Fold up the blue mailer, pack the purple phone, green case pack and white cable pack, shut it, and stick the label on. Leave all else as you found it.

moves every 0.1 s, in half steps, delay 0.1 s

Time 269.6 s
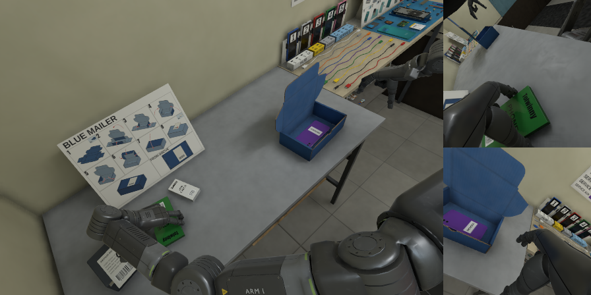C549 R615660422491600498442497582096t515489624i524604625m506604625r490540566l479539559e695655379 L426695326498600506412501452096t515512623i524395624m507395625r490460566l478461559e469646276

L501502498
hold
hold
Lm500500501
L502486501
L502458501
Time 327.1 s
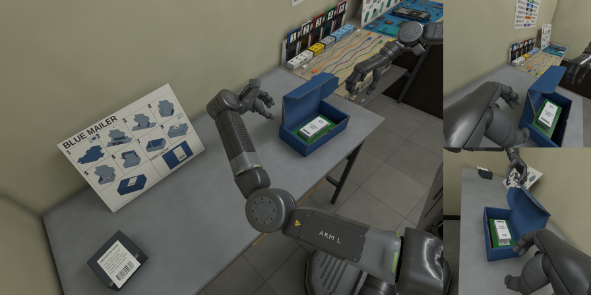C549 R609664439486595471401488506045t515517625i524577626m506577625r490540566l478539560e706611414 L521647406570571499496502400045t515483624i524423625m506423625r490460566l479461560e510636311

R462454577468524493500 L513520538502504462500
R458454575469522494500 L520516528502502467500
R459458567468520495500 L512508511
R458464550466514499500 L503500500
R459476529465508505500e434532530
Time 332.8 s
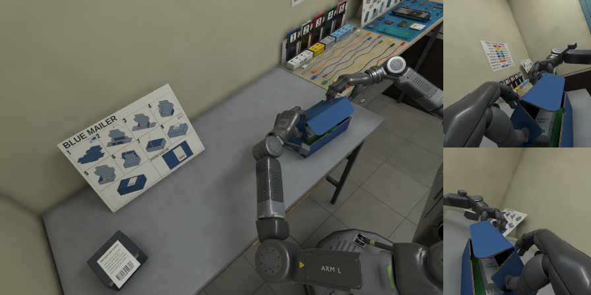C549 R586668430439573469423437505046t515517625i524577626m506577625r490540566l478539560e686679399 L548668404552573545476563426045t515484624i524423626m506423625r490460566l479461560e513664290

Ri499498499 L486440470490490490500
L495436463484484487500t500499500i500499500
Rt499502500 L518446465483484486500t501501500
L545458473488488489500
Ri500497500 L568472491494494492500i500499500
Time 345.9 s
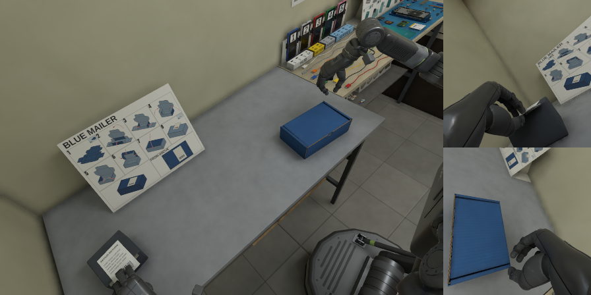C549 R583661440514599498402514514015t515532624i524562625m506562625r490540566l479539560e668646431 L410678290432550554539587469000t515459624i524446626m506445625r490460563l479461557e524670234

Ll501500498
L502498499r500500497l500500498
L505490496r500500497l500500498
L508480494
L514472491t501492497r500499498l500499498
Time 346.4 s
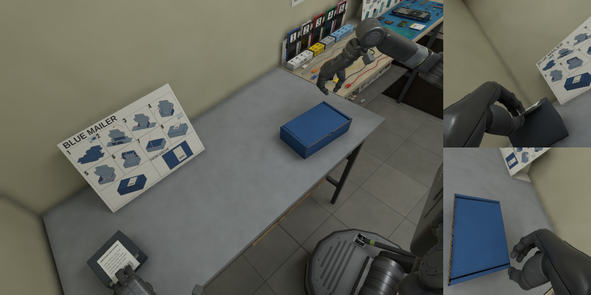C549 R583662440514599498402514514015t515532624i524562625m506562625r490540566l479539560e668646431 L410678290432550554539587469000t515459624i523446626m506446625r490460559l479460554e524670233

L519462485
L522452482
L525444480r500499499l500499498
L532440476
L532430476
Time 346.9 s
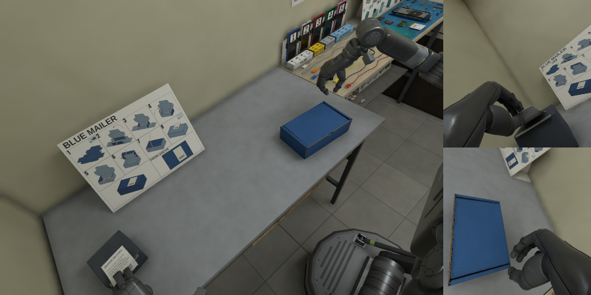C549 R583661440514599498402514514015t515532624i524562625m506562625r490540566l479539560e668646431 L414669286432550554539587469000t515458624i523447625m506447625r490459557l478459552e527666224

L524420483r499499499
L532430507
L555460543500504500500
L579490568
L585498575500506500500
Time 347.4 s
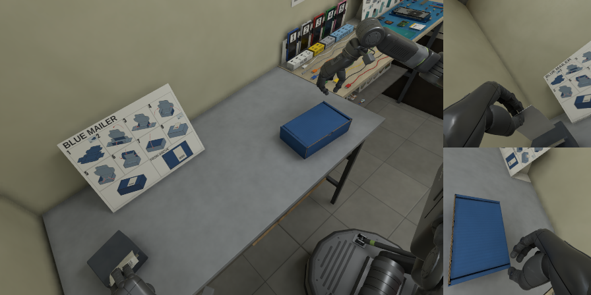C549 R583661440514599498402514514015t515532624i524562625m506562625r490540566l479539560e668646431 L423654286432550554539587469000t515458623i523447625m506447625r490458556l478458551e531656213

L588498576500506500500
L588500576500506500500
L588500576500506500500
L588500576500506500500e511518507
L588498576500508500500e506516508
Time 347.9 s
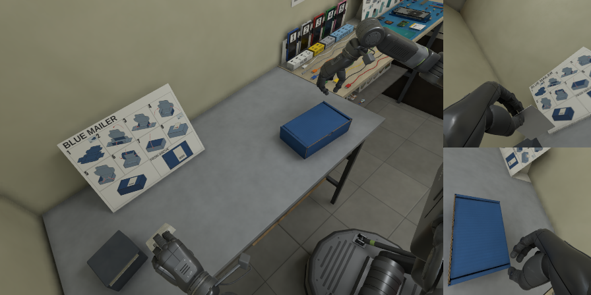C549 R583661440514599498402514514015t515532624i524562625m506562625r490540566l479539560e668646431 L444654305435550557538586467000t515458623i523447625m506447625r490458556l478458551e536661212

L588500576e503518513
L586500574500506500500e498522520
L586500574500506500500e495524525
L585500575500508500500e493530532
L585498575e490534539
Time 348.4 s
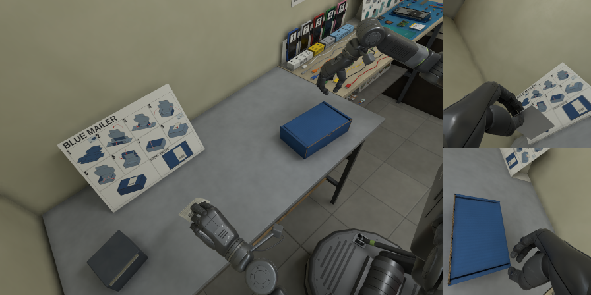C549 R583662440514599498402514514015t515532624i524562625m506562625r490540566l479539560e668646431 L466654323438550560536586465000t515458623i523447625m506447625r490458556l478458551e537666216

L586500574500506500500e491538546
L586500574500506500500e495540553
L586500574500508500500t500492497r500499500e498546561
L585498572501508502500e502548568
L586500574500506500500e506552577
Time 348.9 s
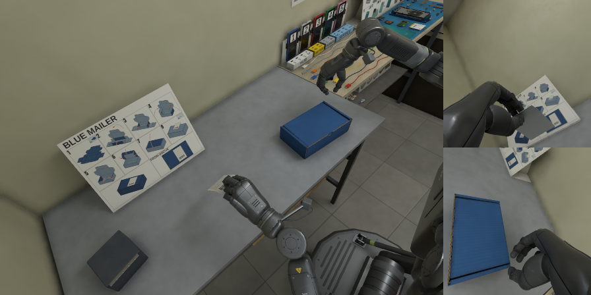C549 R583661440514599498402514514015t515532624i524562625m506562625r490540566l479539560e668646431 L487654342441550563534587464000t515458623i523447625m506447625r490458556l478458551e535676228

L586498574500506500500e512550584
L586500574500506500500e518550589
L585502572500506500500e527546589
L586500574502506499500e532542593
L586498574502508499500
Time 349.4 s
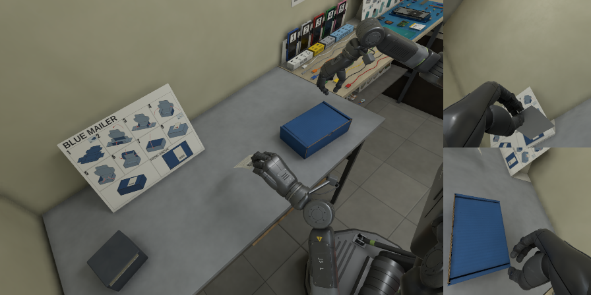C549 R583662440514599498402514514015t515532624i524562625m506562625r490540566l479539560e668646431 L508655361443550566532587462000t515458623i523447625m506447625r490457556l478458551e539689249

L585500572500508500500
L585500572500506500500
L585500572500506500500e550520586
L585500572500506500500e547514583
L584500571500506500500e548508577
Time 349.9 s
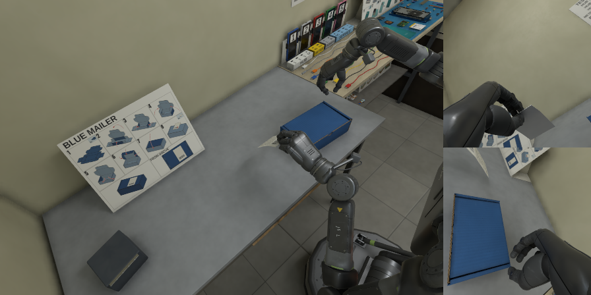C549 R583662440514599498402514514015t515532624i524562625m506562625r490540566l479539560e668646431 L530655380447550568531587461000t515458623i523447625m506447625r490457556l478458551e550697272

L585500572500506500500e553504578
L585498572500506500500e548498574
L586498574502508499500e519486577
L586500574502508499500e489472581
L584500571500506500500e470460587
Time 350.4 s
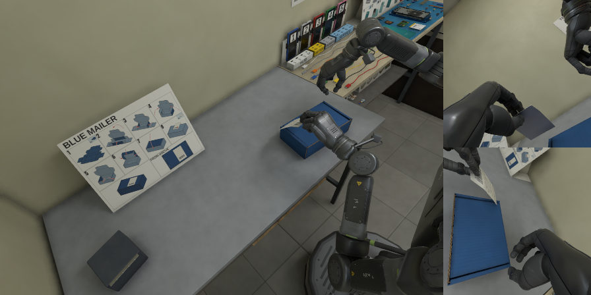C549 R583662440514599498402514514015t515532624i524562625m506562625r490540566l479539560e667646431 L551655398450550571529587459000t515458623i523447625m506447625r490457556l478458551e561697291

L584500571500506500500e471450594
L584498571500506500500e478444596
L567500556e488450577
L537498529t499493498e496470542
L509498505499502498500
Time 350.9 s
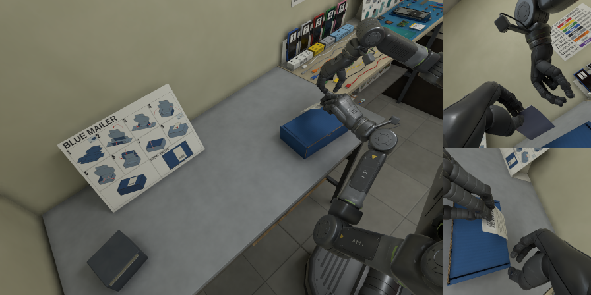C549 R583662440514599498402514514015t515532624i524562625m506562625r490540566l479539560e667646431 L572656416453549573526587458000t515458623i523447625m506447625r490457556l478458551e555685312

hold
hold
hold
hold
hold
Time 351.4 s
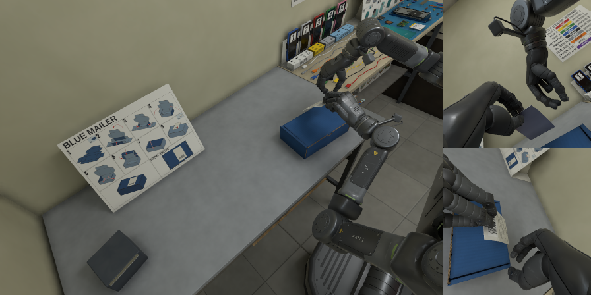C549 R583662440514599498402514514015t515532624i524562625m506562625r490540566l479539560e667646431 L573656417454550573527587458000t514459624i523447625m506447625r490457556l478458551e555684314

L499498496
hold
hold
hold
L503522495e489498499
L505544491e479496496
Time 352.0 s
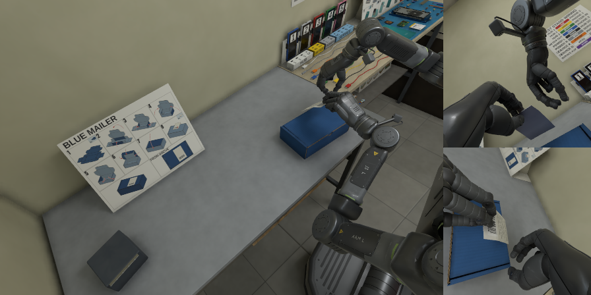C549 R583662440514599498402514514015t515532624i524562625m506562625r490540566l479539560e667646431 L573656417454550573527587457000t514459624i523447625m506447625r490457556l478458551e555684313

L507558484e468492495
L511556478e469486500
L512548480e480492498
R496498495 L509536482e495502494
R475508482 L509528485e505508491
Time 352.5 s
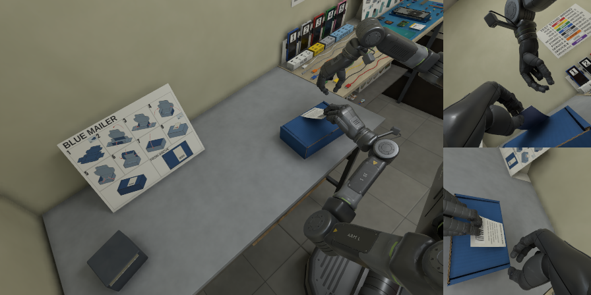C549 R583661440514599498402514514015t515532624i524562625m506562625r490540566l479539560e667646431 L575668413454550574526587458000t514459624i523447625m506447625r490457556l478458551e548683312

R451518465 L507524486
R435526455500498500500 L504514492
R435530458
R451546468
R469558478
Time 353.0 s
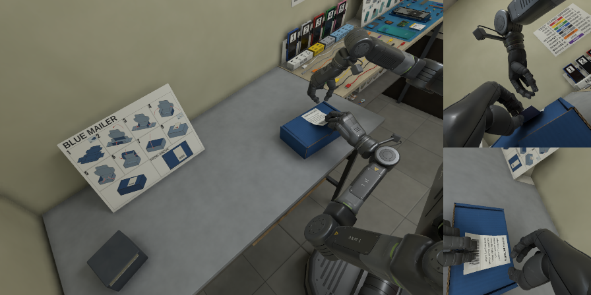C549 R572667433514599498402514513015t515532624i524562625m506562625r490540566l479539560e657651431 L576673411454550573526587458000t514459624i523447625m506447625r490457556l478458551e549684310

R487554487
R496534493
R507514486
R515504475
R521504465t500500501
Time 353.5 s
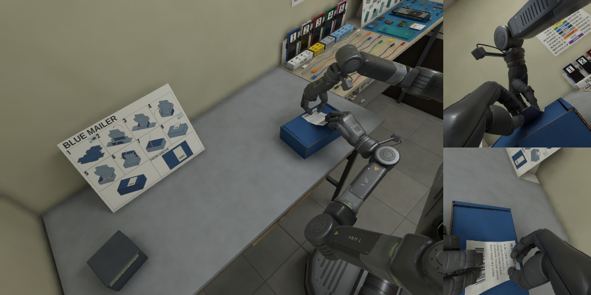C549 R568677430513599498402514514015t515532624i523561625m506562625r490540566l479539560e656656428 L576673412454550573527587458000t514459624i523447625m506447625r490457556l478458551e549684310

R522502464 Lt500492497
R522502464m500500501
R523504465i501501501
R517512473
R510518484
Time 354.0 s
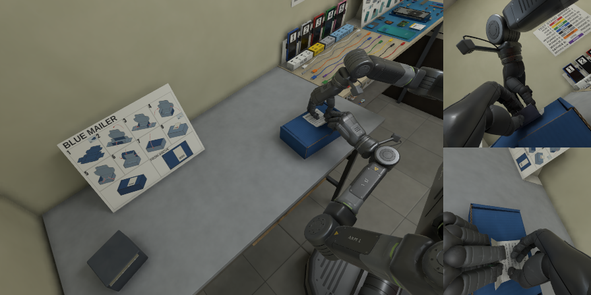C549 R572677422513599498402513514014t515532625i523561625m506562626r490540566l479539560e661656428 L576673411454550573527586457000t514459624i523447625m506447625r490457556l478458551e549684310

R505520491
R505518493i501504502
Ri501505502m500502501
Ri501506502m500503501
Ri501507502
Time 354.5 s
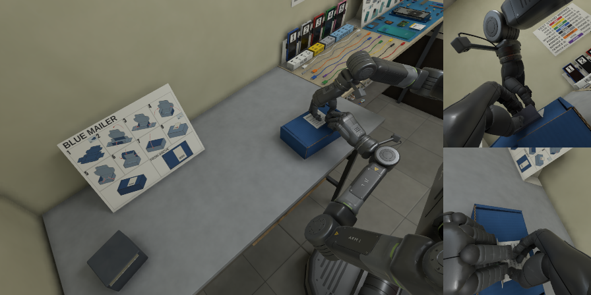C549 R573677421511599499402512514013t515532625i523558625m506560625r490540566l479539560e662656427 L576673411454550573527586457000t514461624i523448625m506447625r490457556l478458551e549684310

Ri502508502 L499498498500500500500
Rm501503501
Ri502508502m501503501
Ri502509503 Lt501489496
Rm500503502 Lt501493498i500502499m500502499
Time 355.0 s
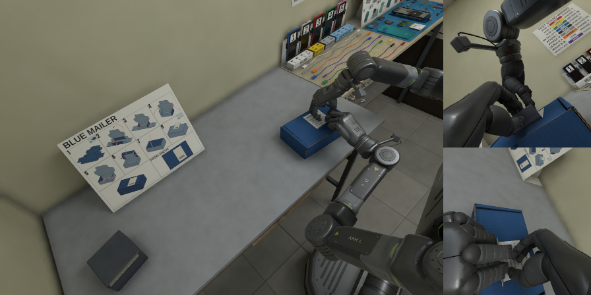C549 R573677421512599499402512514014t515532625i523559625m507561624r490540566l479539560e663656427 L576674411454551573527586457000t514461624i523448625m506447625r490457556l478458551e549684310

Ri502509503m500504502 Lt500499500i500501500m500501500
Ri502510503 Lt500501500i500499500m500499500
Ri502510502 Lt500502500i500498500m500498500
Lt500502500i500497500m500497500
Ri503511502 Lt500502500i500497500m500497500
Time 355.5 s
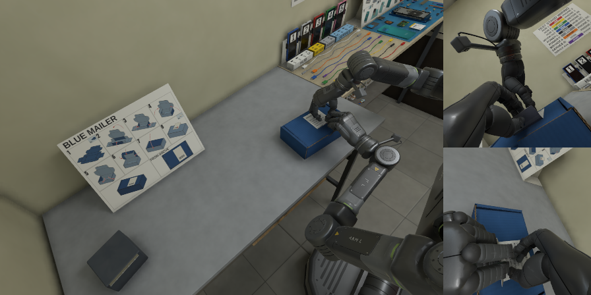C549 R573677421511599499402512514014t515532625i523560625m506562625r490540566l479539560e663656427 L577673411454550573527586457002t514463625i523446625m506446625r490457556l478458551e549684310

Lt500504500i500496500m500496500
Lt500504500
Ri503511503m500503502 Lt500504500
Lt500504500
Ri503512502 L499500498
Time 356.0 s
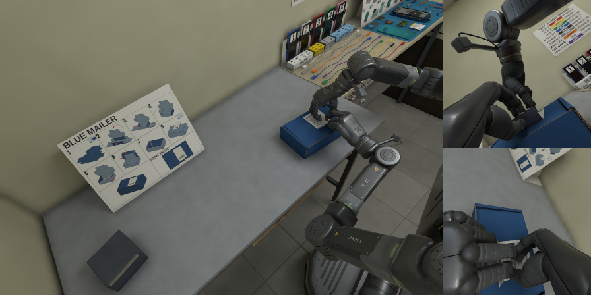C549 R573677421512599499402512514015t515532625i524560625m506562625r490540566l479539560e663656427 L577673411454550573527586457010t514466624i523442625m506441625r490457556l478458551e549684310

Ri503512502 L502498493
L504496489
L506496485
Ri503512503 L507496484t500497499
L509496482t499495499
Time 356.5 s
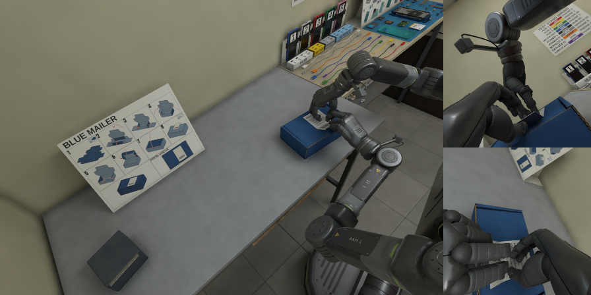C549 R573677421512599499402512514015t515532625i524561625m506562625r490540566l479539560e663656427 L577673410454550573527586457016t515472625i523442625m506441625r490457556l478458551e549685309

Ri502513503 L512494483t499494499
Rm500504503 L512494483t499493498
L513494481t499492498
R503518500501500494500i501513503 L513494481t499492498
Rm500505503 L513492481t499492498
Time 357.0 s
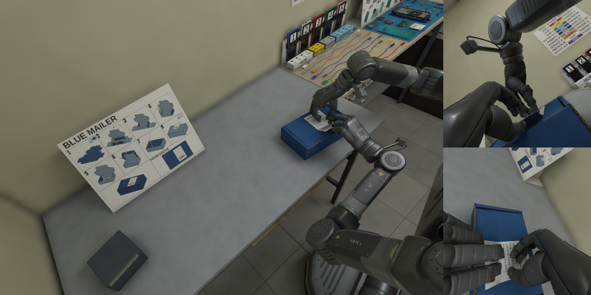C549 R573677420512599498402512513014t515532625i524561625m506560625r490540566l479539560e663656427 L579674407454550573527586457014t514470625i523442625m506441625r490457556l478458551e550686308

Ri501513503m500506502 Lt499492497
L510492490502502499500t499492497
Rm501507502 L506492492
Lt500493498
Lt500495498
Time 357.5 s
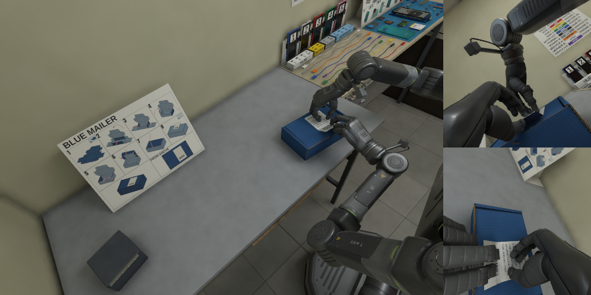C549 R573677420512599498402512513015t515532625i524562626m506562626r490540566l479539560e662656427 L580673405454550574526587458008t513464623i523442625m506441625r490457556l478458551e550686307

Ri501513502 L500500497t501502501i500499500m500499500r500502504l500501504
L500500497t501505502r500501504l500501503
Rm500504501 L501500494i500498500r500503505l501502506
Ri501512502 L502500493r500501505l500500503
Lr500501505l500500503
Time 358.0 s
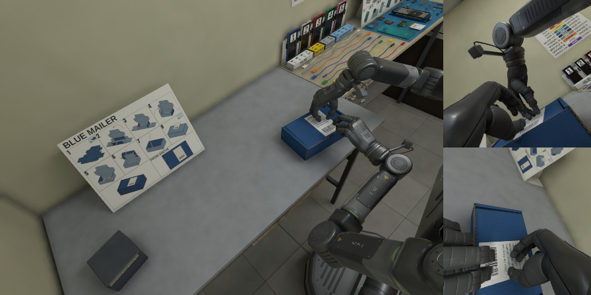C549 R574677420512599499402512513016t515532625i524563626m506563626r490540566l479539560e663656427 L581673403454550574526587458011t514466624i523440625m506440625r490460561l478460556e550687306

Ri501511502 L499500498l500500502
Lr500500502
Rm500503501
Ll501500501
Ri501510502
Rm501503501
Rm501502501 L494502502l500501501
L493502504
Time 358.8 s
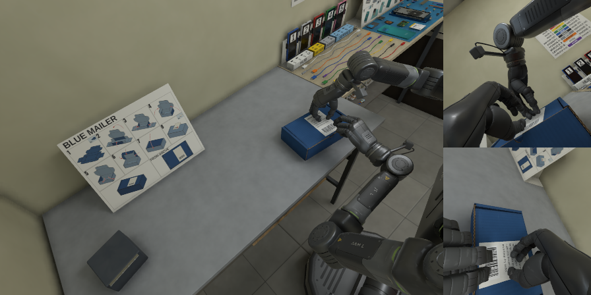C549 R573677420512599498402512513016t515532625i524563625m506563625r490540566l479539560e663656427 L582673403454550574526587458012t514467624i523440625m506440625r490460566l479460559e551687306

Le494494505
Ri501510502
hold
hold
Rm500502502 L477492472500502500500
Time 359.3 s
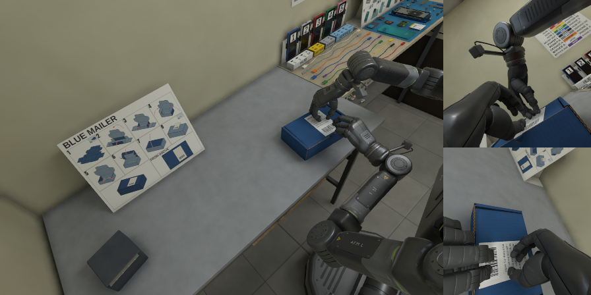C549 R573677420512599498402512513016t515532625i524562625m507563625r490540566l479539560e663656427 L581673403454550574526587458012t514467624i523440625m506440625r490460566l478461560e550686307

R504518499m500501502 L454482447500504500500
R510512484501504494500i501509503 L430476436500504500500e427492439
R519506466499506496500 L420472447e425482443
R523506458m499501501 L414470454e428478443
R522508461499502496500i502504500m499499499 L414470454e432476439
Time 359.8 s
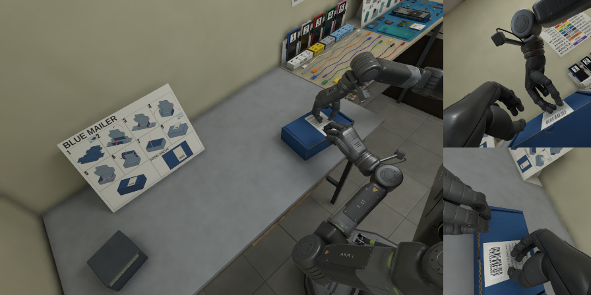C549 R575676417512599498402512516019t515532625i523567627m507564627r490540566l479539560e664656427 L568668392456550575525587457012t514467624i523440625m506440625r490460566l478461560e538685296

R521508465i502501500 L417470452e435470437
R521508465i501498499 L417470452e437464433
R521506465i501497499 L416470455e440460430
R520506468i500496499 L420472457e446460431
R514504479i500497499 L449482469e466472453
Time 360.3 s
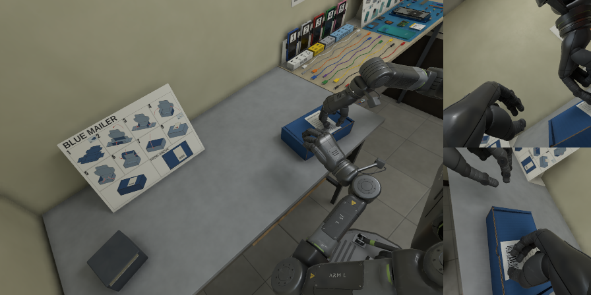C549 R580677409512599499402512517018t515532625i525566626m506562626r490540566l479539560e667656427 L547661381456550575525587457012t514467624i523440625m506440625r490460566l478461560e522677280

Ri500497500 L479492486
hold
R502502499499500498500i500498500 L500498500
Ri499498499
R502492499t500495499i499503499m501504499 Lt501506500i500494500m501493500
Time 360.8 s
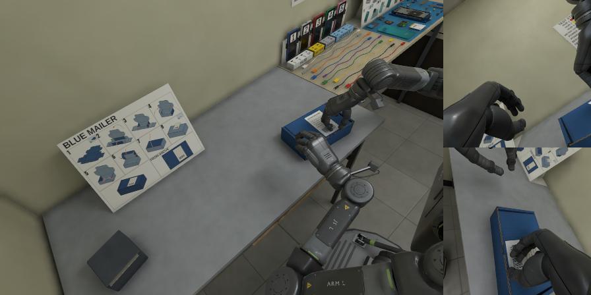C549 R581677407513599498402513516016t515532625i525563626m506562626r490540566l479539560e667656426 L543660378456550575525587457012t514467624i523440625m506440625r490460566l478461560e517674274

R502474499t500490499i500511499m501511499 Lt501512500i500489500m501488500
R506444501t500485500i500516500m500516500 Lt500516500i500485500m500484500
R515414503t500487500i500513500m500513500
R540412517 Lt500506500
R572440534
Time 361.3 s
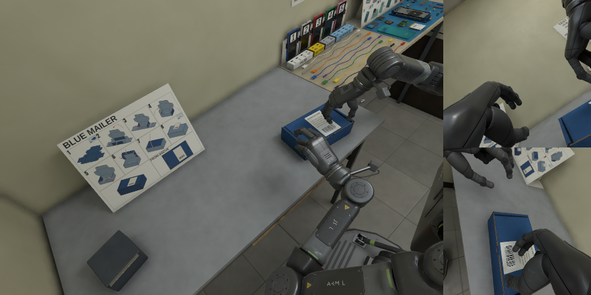C549 R583665408513599498402513516047t515517624i524578625m506578625r490540566l479539560e665652429 L543660378456550575525587457043t515482624i523424625m506424625r490460566l478461560e517674274

R584472540
R568488532
R547492523
R536494519
R532494517e552458478
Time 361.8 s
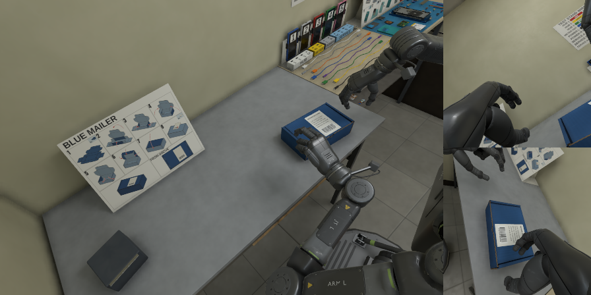C549 R599659416513599498402514516050t515515624i524579625m506580625r490540566l479539560e686637426 L543660378456550575525587457045t515483624i523424625m506423625r490460566l478461560e517674274

R536492519e529524476
R552492525e510592468
R568492535e505612459
R580492541e513586456
R590490547e528552452 L499498498
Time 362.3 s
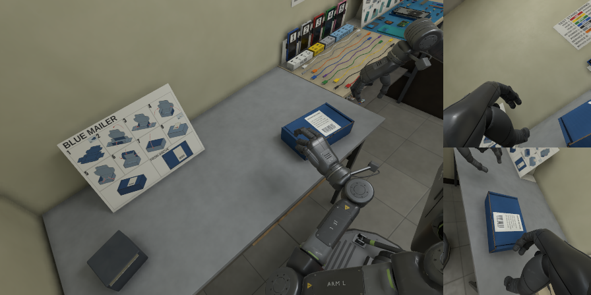C549 R612658423513599498402513516050t515515624i524579625m506580625r490540566l479539560e694646419 L543660378456550575525587457045t515483624i523424625m506423625r490460566l478461560e517674274

R588490544e539524456
R557492528
hold
R500498500
hold
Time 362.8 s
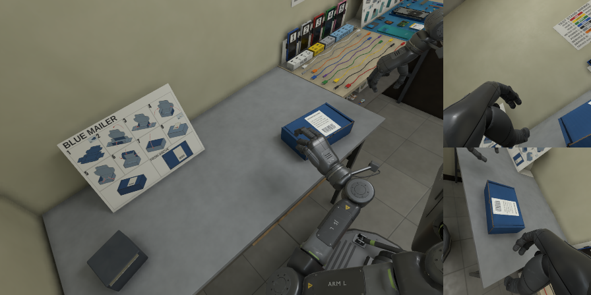C549 R626656430513599498402513516050t515515624i524579625m506580625r490540566l479539560e700653410 L543660378456550575525587457045t515483624i523424625m506423625r490460566l478461560e517674274

hold
hold
hold
R497498497 L500498497
hold
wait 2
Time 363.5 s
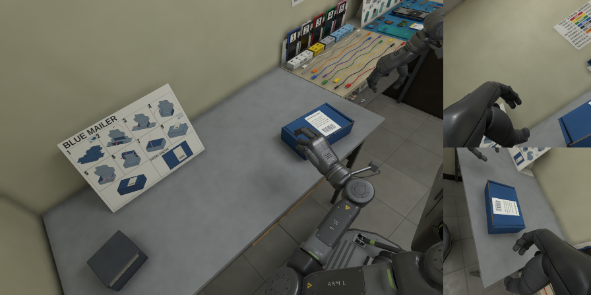C549 R626656430514599498402514516050t515515624i524579625m506580625r490540566l479539560e699653411 L543659378456550575525587457045t515483624i523424625m506423625r490460566l478461560e517674274

hold
hold
hold
hold
hold
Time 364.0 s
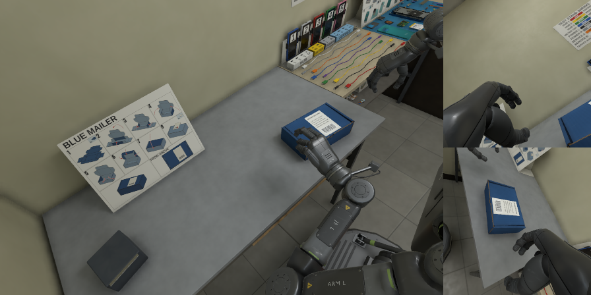C549 R626656430514599498402514516050t515515624i524579625m506580625r490540566l479539560e699653411 L543659378456550575525587457045t515483624i523424625m506423625r490460566l478461560e517674274

hold
hold
hold
hold
hold
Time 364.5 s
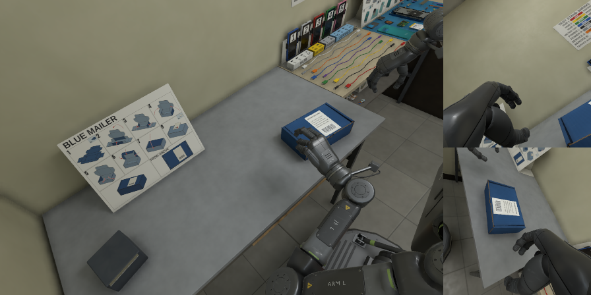C549 R626656430514599498402514516050t515515624i524579625m506580625r490540566l479539560e699653411 L543659378456550575525587457045t515483624i523424625m506423625r490460566l478461560e517674274

done
